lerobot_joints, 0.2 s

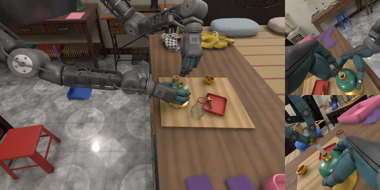R joints 42 -13 -59 43 20 -11 82, 611 272 82, 5 89 -46, 100 -5 1, 73, tips 15 2 124, 21 90 126, 4 90 126, -12 84 122. L joints 31 23 -3 88 53 -86 -34, 612 275 179, 1 -10 -99, -73 68 -8, 0, tips 15 -37 124, 24 -56 126, 6 -48 125, -10 -43 56. Torso joints 373. Base. Camera 870 -175 541, -53 47 -70, 68 73 -2
{"right_j1.pos": 42.4, "right_j2.pos": -13.3, "right_j3.pos": -58.7, "right_j4.pos": 43.2, "right_j5.pos": 20.3, "right_j6.pos": -10.8, "right_j7.pos": 82.5, "right_grip.pos": 76, "right_thumb_x.pos": 15.2, "right_thumb_y.pos": 1.8, "right_thumb_z.pos": 124.3, "right_index_x.pos": 21.0, "right_index_y.pos": 90.2, "right_index_z.pos": 125.6, "right_middle_x.pos": 4.0, "right_middle_y.pos": 89.9, "right_middle_z.pos": 125.9, "right_ring_x.pos": -12.3, "right_ring_y.pos": 84.3, "right_ring_z.pos": 121.6, "left_j1.pos": 30.8, "left_j2.pos": 23.2, "left_j3.pos": -2.7, "left_j4.pos": 87.6, "left_j5.pos": 52.9, "left_j6.pos": -86.4, "left_j7.pos": -34.0, "left_grip.pos": 0, "left_thumb_x.pos": 15.1, "left_thumb_y.pos": -37.2, "left_thumb_z.pos": 123.8, "left_index_x.pos": 24.1, "left_index_y.pos": -55.7, "left_index_z.pos": 126.2, "left_middle_x.pos": 5.7, "left_middle_y.pos": -48.3, "left_middle_z.pos": 124.8, "left_ring_x.pos": -10.0, "left_ring_y.pos": -42.8, "left_ring_z.pos": 55.8, "t1.pos": 373.1, "forward.pos": 0.0, "left.pos": 0.0, "turn_left.pos": 0.0}

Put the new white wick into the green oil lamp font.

{"right_j1.pos": 42.6, "right_j2.pos": -13.3, "right_j3.pos": -58.8, "right_j4.pos": 43.3, "right_j5.pos": 20.6, "right_j6.pos": -11.0, "right_j7.pos": 82.6, "right_grip.pos": 61, "right_thumb_x.pos": 17.9, "right_thumb_y.pos": 17.3, "right_thumb_z.pos": 124.4, "right_index_x.pos": 20.0, "right_index_y.pos": 80.3, "right_index_z.pos": 126.1, "right_middle_x.pos": 4.4, "right_middle_y.pos": 83.8, "right_middle_z.pos": 125.5, "right_ring_x.pos": -12.3, "right_ring_y.pos": 84.1, "right_ring_z.pos": 121.6, "left_j1.pos": 29.9, "left_j2.pos": 23.0, "left_j3.pos": -2.8, "left_j4.pos": 87.0, "left_j5.pos": 52.7, "left_j6.pos": -85.1, "left_j7.pos": -34.9, "left_grip.pos": 0, "left_thumb_x.pos": 17.1, "left_thumb_y.pos": -43.2, "left_thumb_z.pos": 121.8, "left_index_x.pos": 22.1, "left_index_y.pos": -46.7, "left_index_z.pos": 123.2, "left_middle_x.pos": 5.8, "left_middle_y.pos": -50.2, "left_middle_z.pos": 126.0, "left_ring_x.pos": -9.9, "left_ring_y.pos": -42.4, "left_ring_z.pos": 55.8, "t1.pos": 373.2, "forward.pos": 0.0, "left.pos": 0.0, "turn_left.pos": 0.0}
